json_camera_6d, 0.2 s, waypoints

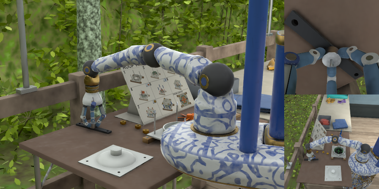R -219 129 1866, 0 96 28, -94 -10 33, 26, tips 0 -21 145, 18 11 146, -19 11 145. Base. Camera 665, 0 -96 -27
{"arm": {"position": [-0.219, 0.129, 1.866], "rotation": [-0.344, 0.262, -0.902, -0.939, -0.096, 0.331], "gripper": 0.026, "thumb": [0.000, -0.021, 0.145], "index": [0.018, 0.011, 0.146], "middle": [-0.019, 0.011, 0.145]}, "base": [0.000, 0.000, 0.000]}

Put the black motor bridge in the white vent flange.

{"arm": {"position": [-0.199, 0.084, 1.843], "rotation": [-0.342, 0.263, -0.902, -0.940, -0.097, 0.328], "gripper": 0.012, "thumb": [0.000, 0.000, 0.134], "index": [-0.009, -0.006, 0.127], "middle": [0.008, -0.005, 0.127]}, "base": [0.001, 0.000, 0.000]}
